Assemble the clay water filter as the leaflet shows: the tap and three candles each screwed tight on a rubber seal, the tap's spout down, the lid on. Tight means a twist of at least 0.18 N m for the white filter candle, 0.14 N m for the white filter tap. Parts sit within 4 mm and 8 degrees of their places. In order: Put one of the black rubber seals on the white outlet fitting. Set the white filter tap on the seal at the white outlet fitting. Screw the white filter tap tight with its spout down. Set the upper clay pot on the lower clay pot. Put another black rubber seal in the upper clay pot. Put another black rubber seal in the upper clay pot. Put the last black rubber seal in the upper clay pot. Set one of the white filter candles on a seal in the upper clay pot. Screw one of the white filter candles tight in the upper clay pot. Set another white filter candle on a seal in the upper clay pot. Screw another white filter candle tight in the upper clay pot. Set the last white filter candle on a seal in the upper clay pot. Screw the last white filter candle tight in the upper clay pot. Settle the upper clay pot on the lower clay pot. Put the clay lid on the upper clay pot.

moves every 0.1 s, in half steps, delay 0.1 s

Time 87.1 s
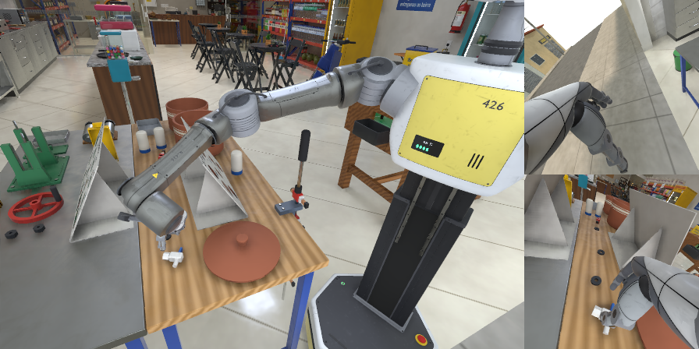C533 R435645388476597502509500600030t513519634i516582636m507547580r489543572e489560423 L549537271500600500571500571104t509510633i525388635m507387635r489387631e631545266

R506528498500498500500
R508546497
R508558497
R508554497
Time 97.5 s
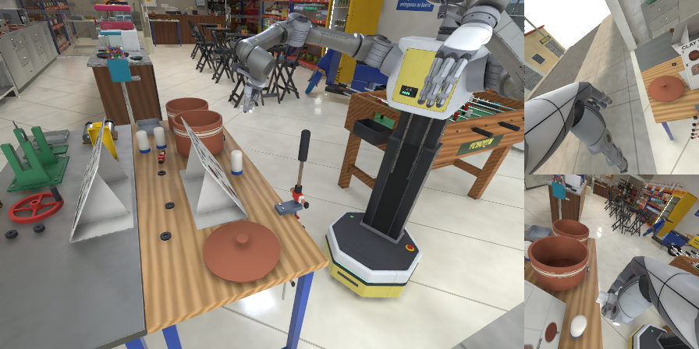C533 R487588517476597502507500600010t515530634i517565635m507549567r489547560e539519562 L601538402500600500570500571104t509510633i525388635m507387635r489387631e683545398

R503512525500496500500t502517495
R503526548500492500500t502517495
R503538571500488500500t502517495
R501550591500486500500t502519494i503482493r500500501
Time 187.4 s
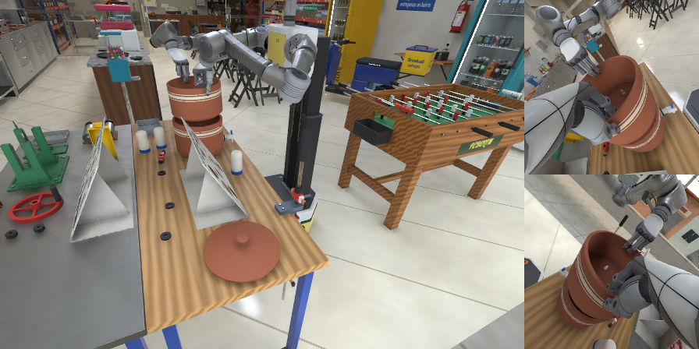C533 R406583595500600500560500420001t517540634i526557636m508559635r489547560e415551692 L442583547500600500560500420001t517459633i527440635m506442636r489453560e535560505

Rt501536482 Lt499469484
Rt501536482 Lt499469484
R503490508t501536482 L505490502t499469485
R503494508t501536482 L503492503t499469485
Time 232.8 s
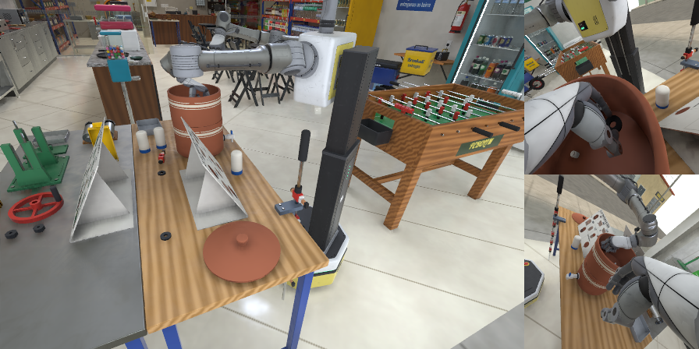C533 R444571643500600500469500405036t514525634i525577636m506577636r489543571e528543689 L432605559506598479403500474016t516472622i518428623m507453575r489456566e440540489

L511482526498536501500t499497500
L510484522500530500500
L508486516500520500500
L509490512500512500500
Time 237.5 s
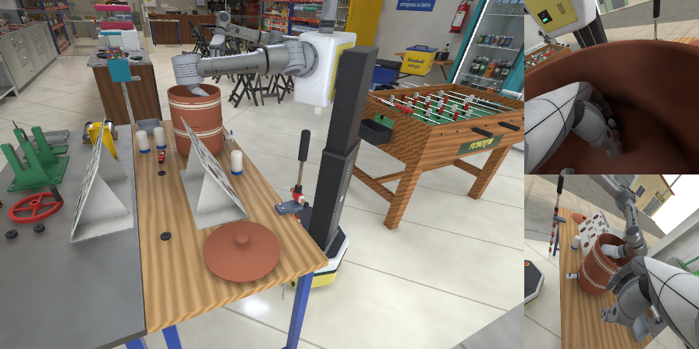C533 R444571643500600500469500405036t514525634i525577636m506577636r489543571e527543688 L435620563493597475400494503016t516473622i518428623m507453575r489456566e437549500

Lt499497499
Lt499498500i500501500
Lt500499500
Lt500501500i500499500
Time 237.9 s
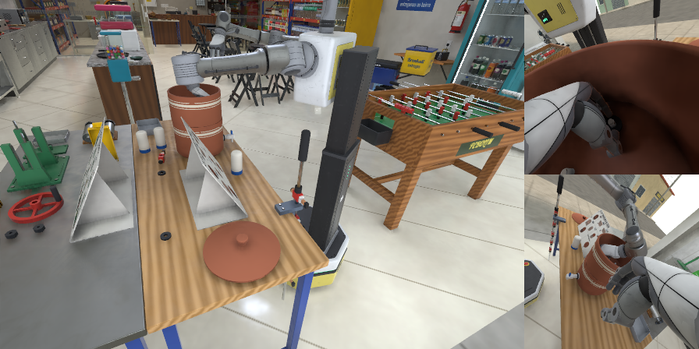C533 R444571643500600500469500405036t514525634i525577636m506577636r489543571e527543688 L435620563493597475400494503016t516473622i518428624m507453575r489456566e437549500

hold
Lt500501500i500499500
Lt500502500i500499500
Lt499504500i499496500m500500501r500500501
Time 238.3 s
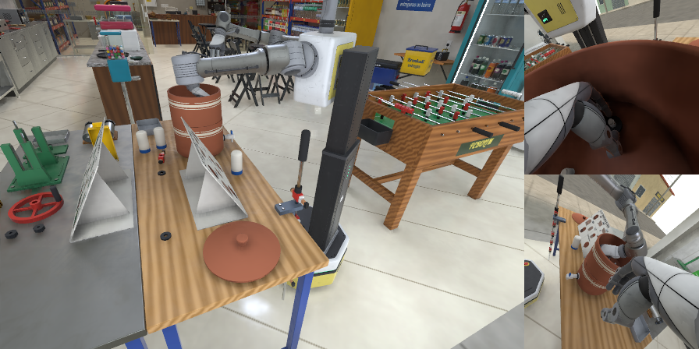C533 R444571643500600500469500405036t514525634i525577636m506577636r489543571e527543688 L435620563493597475400494503017t516474622i518427623m507453575r489456566e437549500

Lt499503500m500500503r500501503
Lm500500504r500501504
Li500498500m500500504
Li500499500r500500502
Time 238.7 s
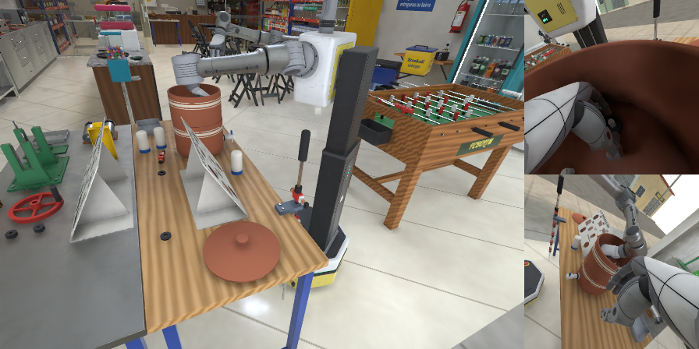C533 R444571643500600500469500405036t514525634i525577636m506577636r489543571e527543688 L435620563493597475400494503022t515477622i517423624m507453578r489457570e437549500

hold
Lr500500501
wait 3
L504492499
L504478499e498486505
L503464501
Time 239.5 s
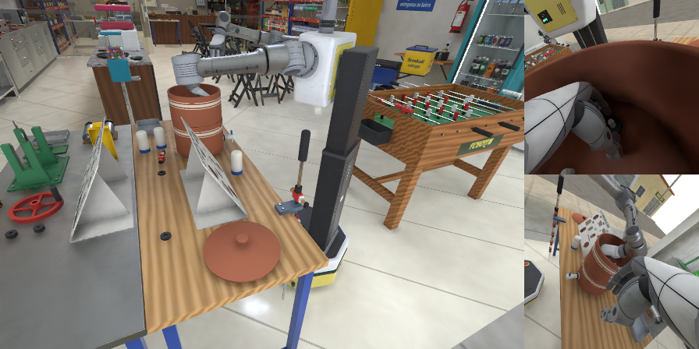C533 R444571643500600500469500405036t514525634i525577636m506577636r489543571e527543688 L435619563493597475400494503023t515477622i517422624m507453580r489457571e437549500

L503452501500498500500
L504444501500490500500
L503432501500472500500
L500422500500454500500
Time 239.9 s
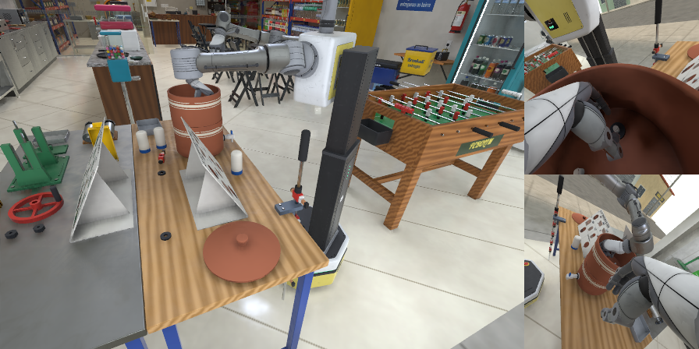C533 R444571643500600500470500405036t514525634i525577636m506577636r489543571e527543689 L435610563494597475400493499023t515477622i517422624m507453580r489457571e437543498

L499414498500440500500
L499412498499432498500e518446455
L500412500499428498500
L500416500500432500500
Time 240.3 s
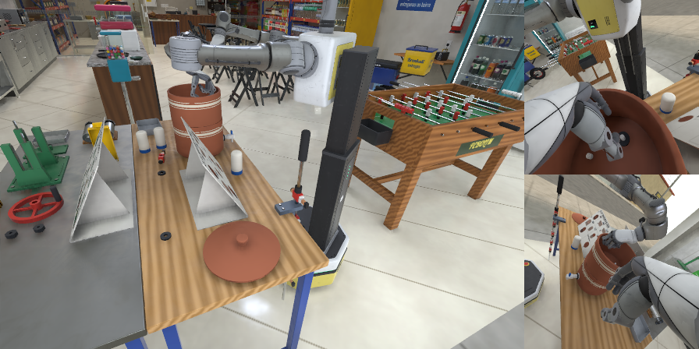C533 R444571643500600500470500405036t514525634i525577636m506577636r489543571e527543689 L434592563504597475409493459023t515477622i517422624m507453580r489457571e440533489

L502430499502448499500
L502450499502466499500
L503472501500484500500
L503486501
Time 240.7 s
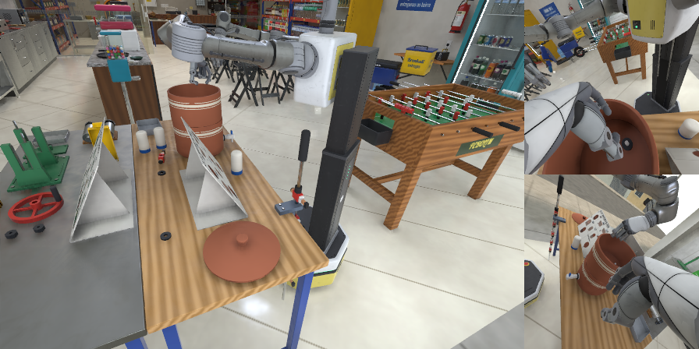C533 R445571643500600500469500405036t514525634i525577636m506577636r489543571e527543689 L435577563514597478432493427023t515477622i517422624m507453580r489457571e446524480

hold
hold
hold
hold
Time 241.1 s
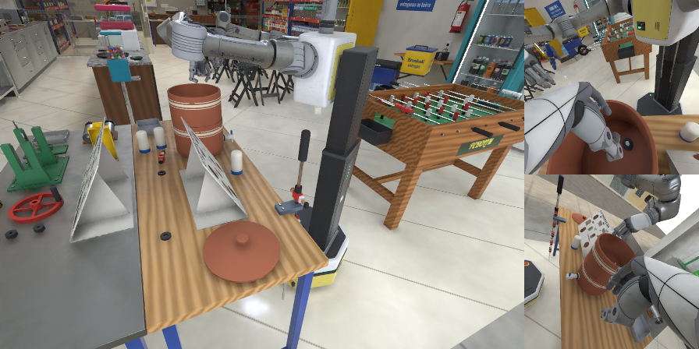C533 R444571643500600500470500405036t514525634i525577636m506577636r489543571e527543688 L434576563514597478433493426023t515477622i517422624m507453580r489457571e446524479

hold
hold
hold
L504500501500498500500
hold
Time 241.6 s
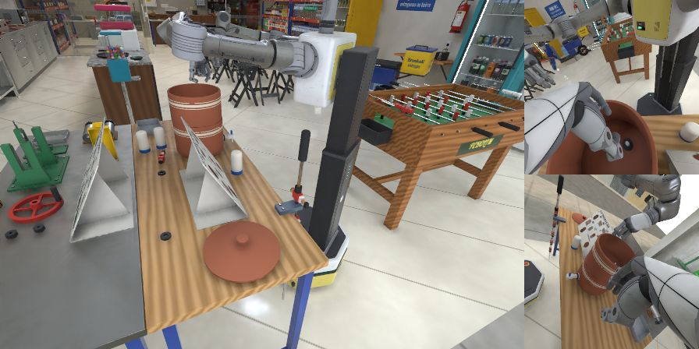C533 R444571643500600500469500405036t514525634i525577636m506577636r489543571e527543688 L434576563514597479434493426023t515477622i517422624m507453580r489457571e446524479

L504498501500500500500
hold
L499498496500498500500t500503500i500497500
L494498489500494500500i499496500
L482498475501488502500
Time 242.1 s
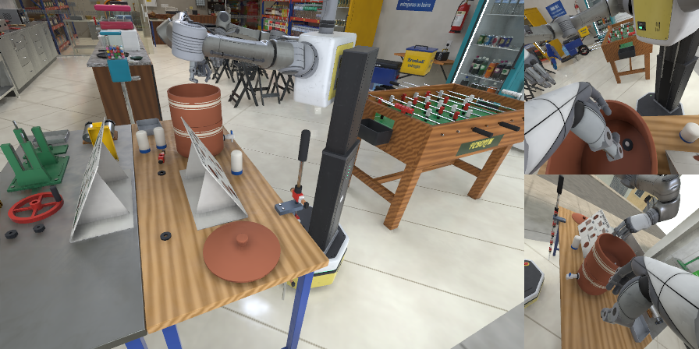C533 R444571643500600500469500405036t514525634i525577636m506577636r489543571e527543688 L434576563515597479434493425024t515477622i517422624m507453580r489457571e446524479

L469498456503480501500t500502500
L456498439503472501500
L443498427503464503500e532484454
L437498421504460505500
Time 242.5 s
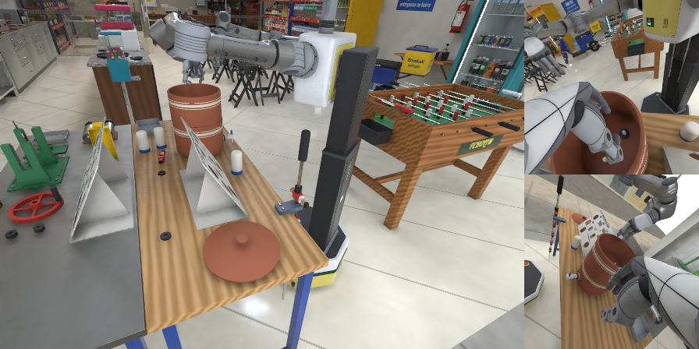C533 R444571643500600500469500405036t514525634i525577636m506577636r489543571e527543689 L427576554517597482446494416028t515480622i516418624m507453580r489457571e451523471

L439498420504460505500
L439502420503462503500
L439506420503462503500
L440514422501462504500
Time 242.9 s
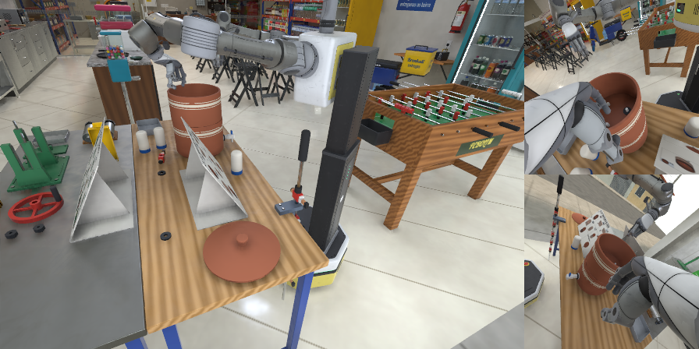C533 R445571643500600500469500405036t514525634i525577636m506577636r489543571e528543689 L413576537519598491473496404029t515481622i516418624m507453580r489457571e459519461

L443526425501464504500
L447540430503466503500
L450552433501468504500
L458562443501472504500
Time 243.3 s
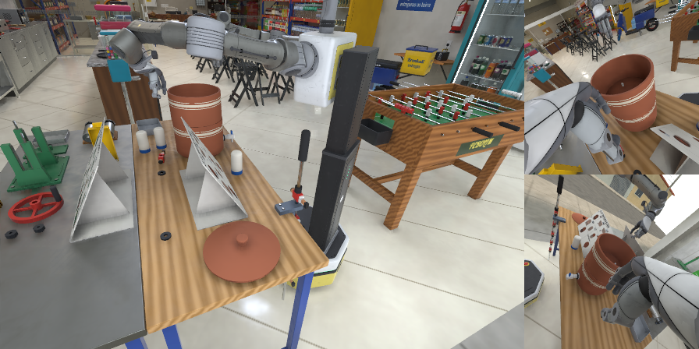C533 R444571643500600500469500405036t514525634i525577636m506577636r489543571e528543689 L400582520520598499501499400029t515481622i516418624m507453580r489457571e463520456

L469568456501478504500
L481572473501486504500e489522506
L493576488499492503500e481522513
L499578498
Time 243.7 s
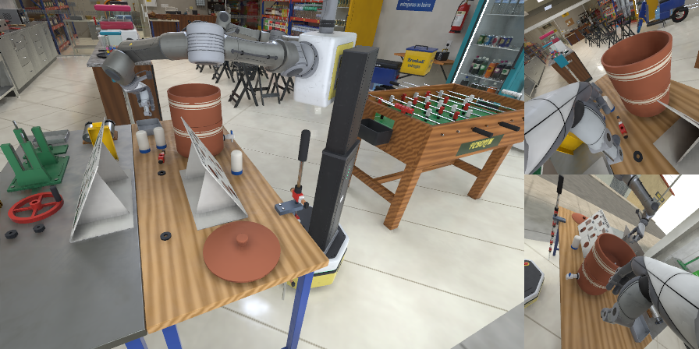C533 R444571643500600500469500405036t514525634i525577636m506577636r489543571e528543689 L392597510518598504518500402029t515481622i516418624m507453580r489457571e463523455

L503578501
L504580501
L504580501501500502500
L503578501
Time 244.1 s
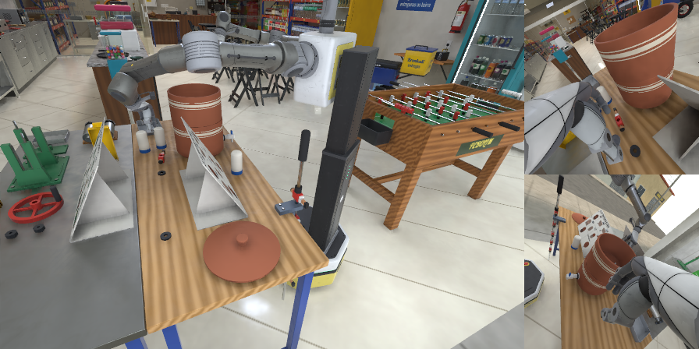C533 R444571643500600500469500405036t514525634i525577636m506577636r489543571e528543689 L391615509518598503519500402029t515481622i516418624m507453580r489457571e460530458

L503578501
L505578502
L504578501e481548524
L504574501
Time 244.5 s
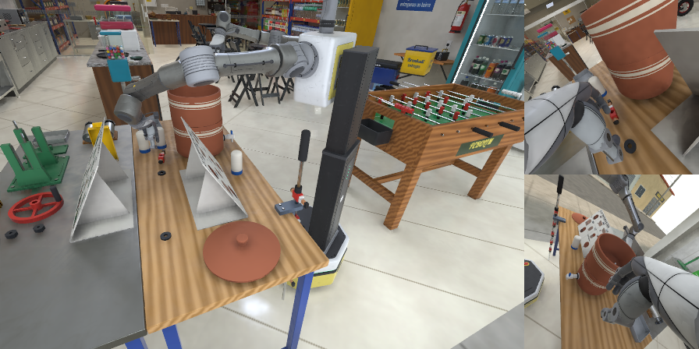C533 R444571643500600500469500405036t514525634i525577636m506577636r489543571e528543689 L391633510518598504519500402029t515481622i516418624m507453580r489457571e456540461

L503564501
L504552501
L503534501
L504518499
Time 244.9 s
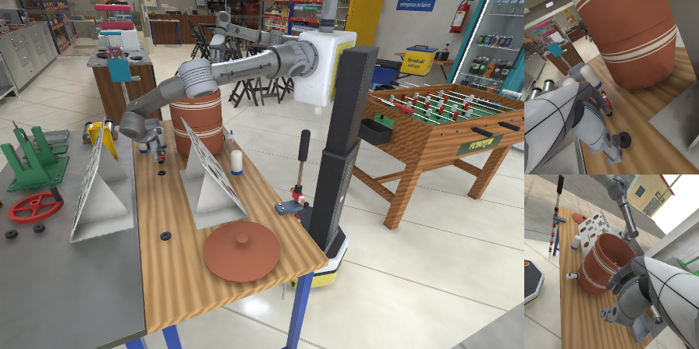C533 R444571643500600500469500405036t514525634i525577636m506577636r489543571e528543689 L391648510518598504519500402029t515481622i516418624m507453580r489457571e454549465

L504506501
L503500501
hold
hold
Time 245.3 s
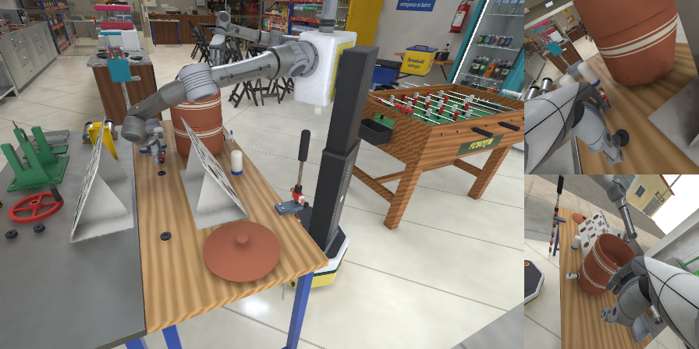C533 R444571643500600500469500405036t514525634i525577636m506577636r489543571e528543689 L391651509517598504519500402029t515481622i516418624m507453580r489457571e453552465

hold
hold
hold
L503494501
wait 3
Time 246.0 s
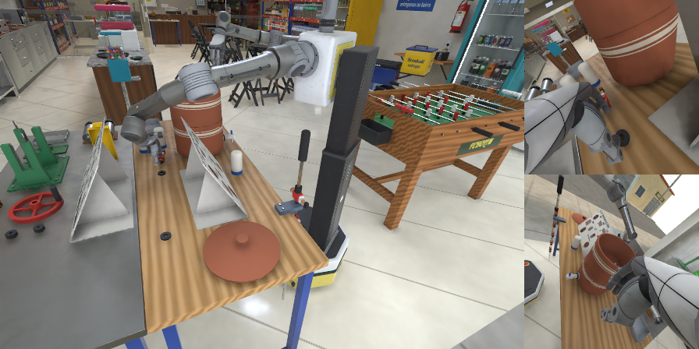C533 R444571643500600500470500405036t514525634i525577636m506577636r489543571e528543689 L391651510517598503519500402029t515481622i516418624m507453580r489457571e453552465

L502510499
L501526496
L500544494
L498554494e488550532
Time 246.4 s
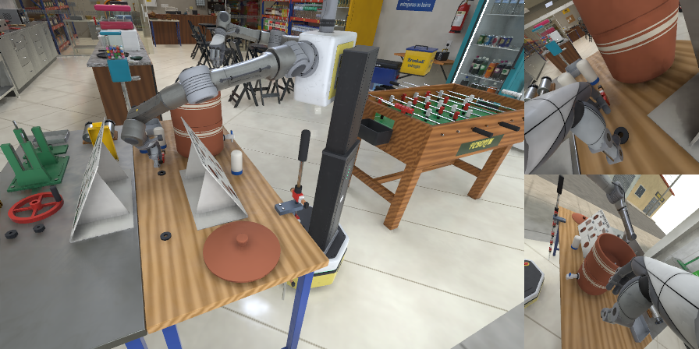C533 R444571643500600500469500405036t514525634i525577636m506577636r489543571e528543689 L390655509517598504519500402029t515481622i516418624m507453580r489457571e453554466

L501546496e489542529
L502530499e492530524
L503520501e496526518
L504518501e499528515
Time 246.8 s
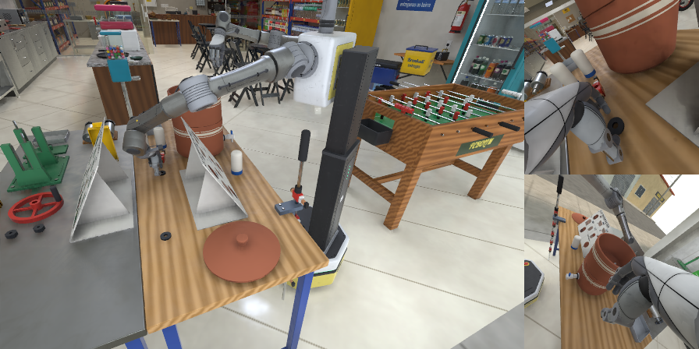C533 R444571643500600500469500405036t514525634i525577636m506577636r489543571e528543689 L390664508517598504519500402029t515481622i516418624m507453580r489457571e452562471

L504512499e502526510
L504508501e503520508
L503502501
hold
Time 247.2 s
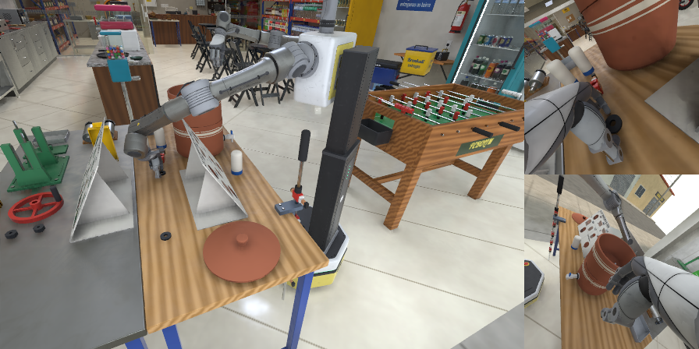C533 R445571643500600500469500405036t514525634i525577636m506577636r489543571e528543689 L390667508517598504519500402029t515481622i516418623m507453580r489457571e452566472

hold
Lt500498500i500502500
Lt501495500i501505500
hold
Lt501496500i501505500
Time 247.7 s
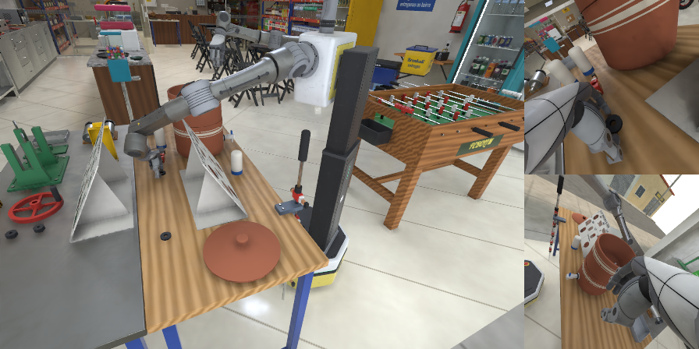C533 R444571643500600500469500405036t514525634i525577636m506577636r489543571e527543688 L390667508517598504519500402025t515478622i517421623m507453580r489457571e452566472

Lt500496500i500505500
hold
Lt500496500i500504500
Lt501496501i501504501
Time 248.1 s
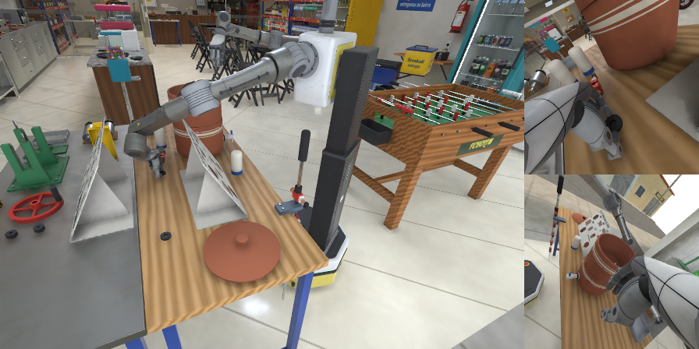C533 R444571643500600500469500405036t514525634i525577636m506577636r489543571e528543689 L390667508517598504519500402018t516474622i517426623m507453580r489457571e452566472

Lt500499500i500501500
Lt500499500i500501500m500500499r500500499
Li500501499m500500497r500499497
Lt500497500i500503500r500500497
Lm500500497r500500497
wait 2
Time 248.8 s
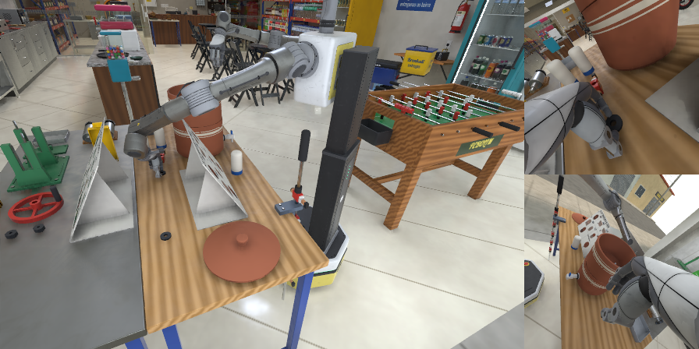C533 R444571643500600500469500405036t514525634i525577636m506577636r489543571e528543689 L390667508517598504519500402017t516473622i518427623m507453577r489456568e452566472

hold
hold
L504498499
hold
L504498501
L504496501
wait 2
L504496501
L504494501
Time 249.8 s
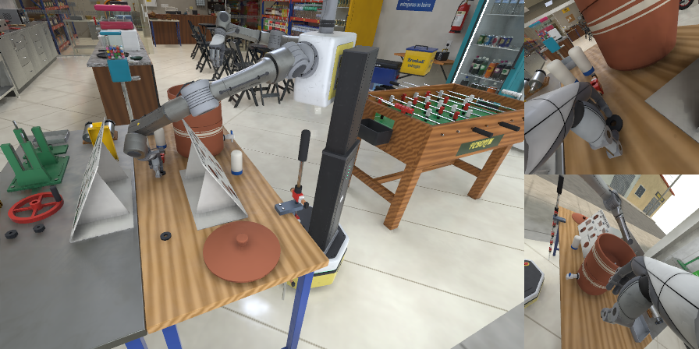C533 R444571643500600500469500405036t514525634i525577636m506577636r489543571e528543689 L390667508517598504519500402017t516473622i517427624m507453576r489457567e452566472

hold
hold
L503496501
L503494501
hold
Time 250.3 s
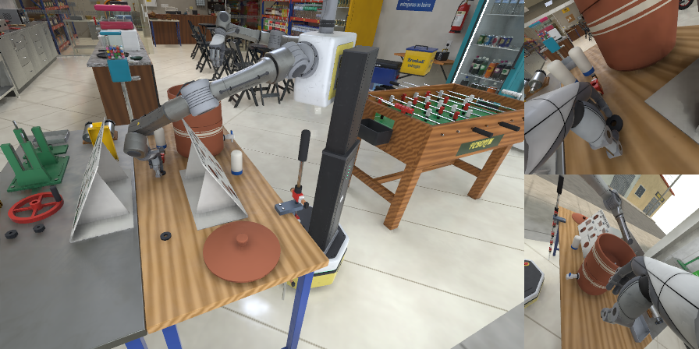C533 R444571643500600500469500405036t514525634i525577636m506577636r489543571e528543689 L390666508517598504519500402017t516473622i517427624m507453576r489457567e452565471

L503494501
L503492501
L503488501
L504482501
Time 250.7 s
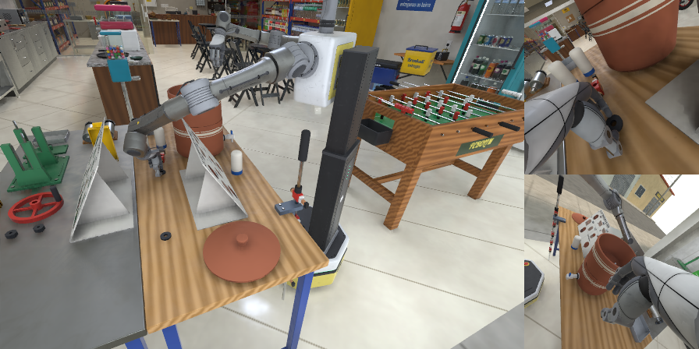C533 R444571643500600500469500405036t514525634i525577636m506577636r489543571e528543689 L390665508517598503519500402017t516473622i517427624m507453576r489457567e452565471

L504476501
L504476499t500497499i501503498m500500499r500499499
L503480501
hold
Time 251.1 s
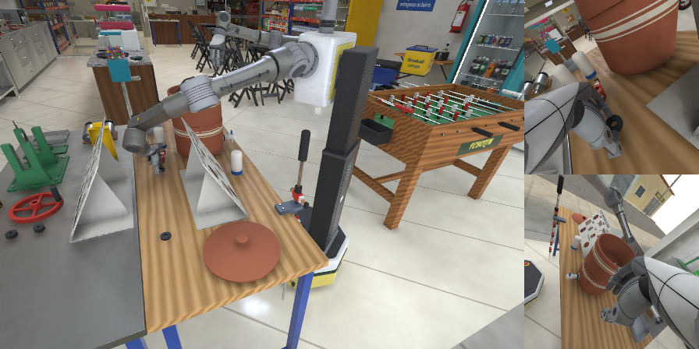C533 R444571643500600500469500405036t514525634i525577636m506577636r489543571e528543689 L390661508517598503519500402016t516473622i518428623m507453575r489456567e453562469

hold
Li500501501
Lt500499500
Lt500498501m500500505r500501505
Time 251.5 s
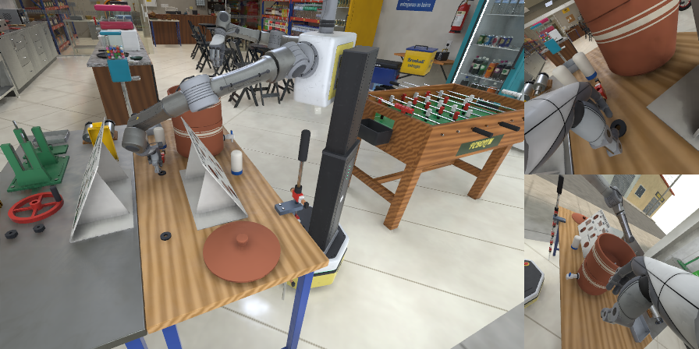C533 R444571643500600500469500405036t514525634i525577636m506577636r489543571e528543689 L390661508517598504519500402013t516470622i518430623m507453575r489456566e453561469

Lt500496501i500504501
hold
Lt501495500i500505500
Lt501495500i501506500
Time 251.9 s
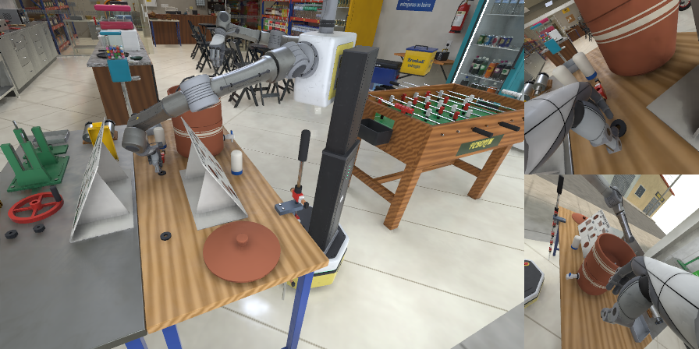C533 R444571643500600500469500405036t514525634i525577636m506577636r489543571e528543689 L390661508517598504519500402007t517467623i518433624m507453580r489457571e453561469

Lt501495500
Lt501495500i501505500
Lt501495500i500505500
Lt501495500i500505500
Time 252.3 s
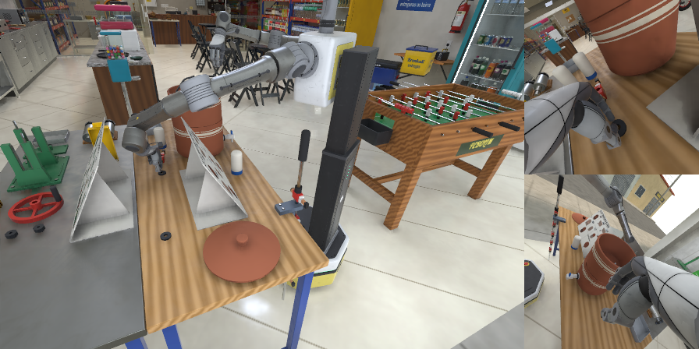C533 R444571643500600500469500405036t514525634i525577636m506577636r489543571e528543689 L390661508517598504519500402000t518461622i519439624m507453580r489457571e453561469

Lt499503500i499495500
Lt499508500i499490500
Lt498512500i498487500
Lt498512500i498488500
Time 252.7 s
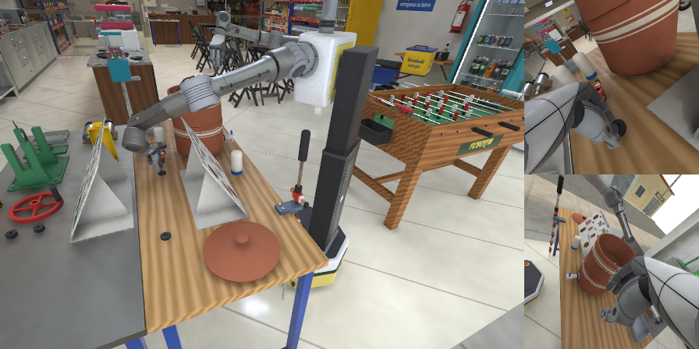C533 R444571643500600500469500405036t514525634i525577636m506577636r489543571e528543689 L390661508517598504519500402003t517463622i518435624m507453580r489457571e453561469

Lt498512500i499489499
Lt498511500i499489499
hold
hold
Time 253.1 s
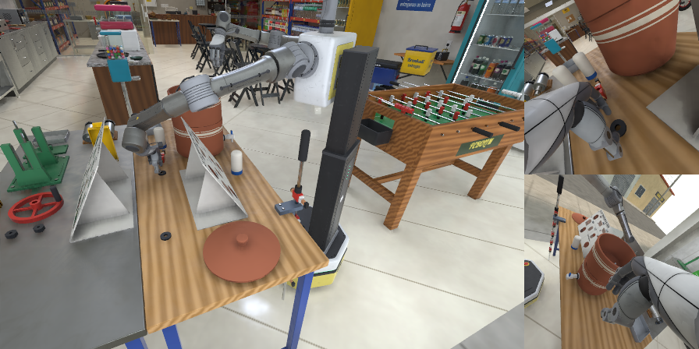C533 R444571643500600500469500405036t514525634i525577636m506577636r489543571e528543689 L390661508517598504519500402024t515477622i517421623m507453580r489457571e453561469

hold
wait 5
L504498501
L506502500
L506508500
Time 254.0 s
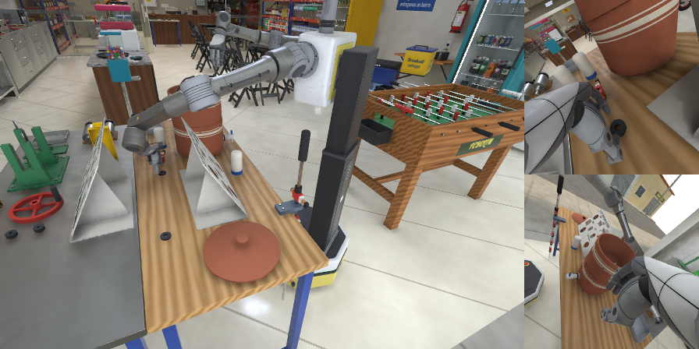C533 R444571643500600500469500405036t514525634i525577636m506577636r489543571e528543689 L390661508517598504519500402028t515480622i517418623m507453580r489457571e453561468

L506514500
L506516500
L504518501498498501500
L503514501
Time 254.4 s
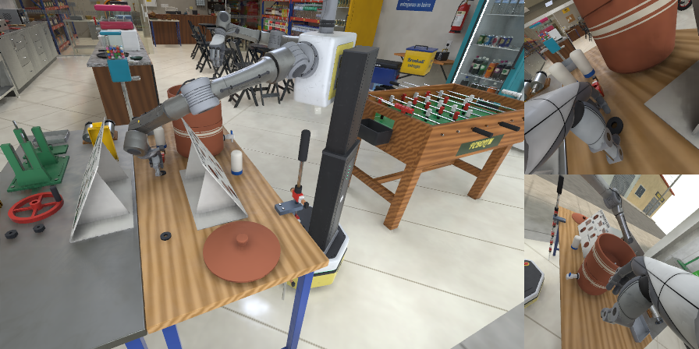C533 R444571643500600500469500405036t514525634i525577636m506577636r489543571e528543689 L391665508517598504520500402028t515480622i517418623m507453580r489457571e453564469

L503510501500500500500
hold
L504500501
hold
hold
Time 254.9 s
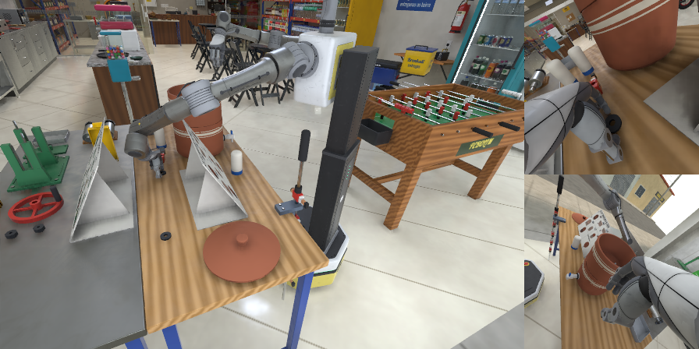C533 R444571643500600500469500405036t514525634i525577636m506577636r489543571e528543689 L391667508517598503520500402028t515480622i517418623m507453580r489457571e453566471

Lt500496500i500503500
Lt501494500i500505500
hold
Lt501496500i501504500
Lt501496500i501504500
Lt501496500i501504500
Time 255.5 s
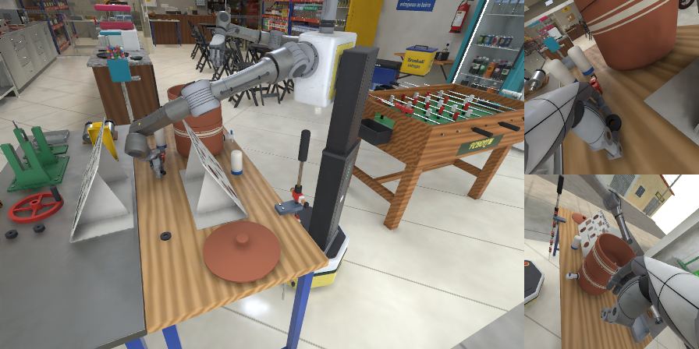C533 R444571643500600500469500405036t514525634i525577636m506577636r489543571e528543689 L391667508517598503520500402020t516474622i517423623m507453580r489457571e453566471

L503498501t501496500i500504500
Lt501496500i500501500
Lt500499500i500501500r500500499
Lm500500498r500500497
Lt500498500i500503500m500500497
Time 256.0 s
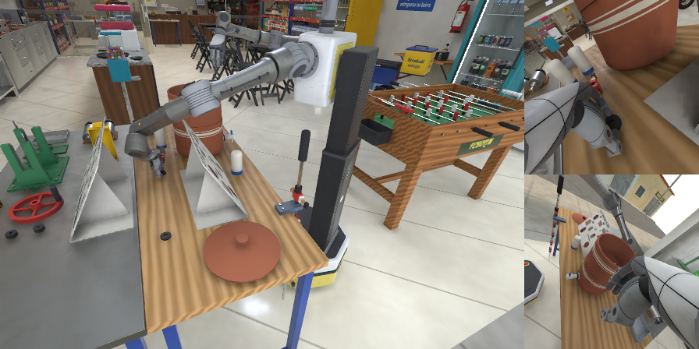C533 R444571643500600500470500405036t514525634i525577636m506577636r489543571e528543689 L391667508517598503520500402016t516471622i518425623m507453580r489457571e453566471

Lm500500496r500500497
hold
hold
hold
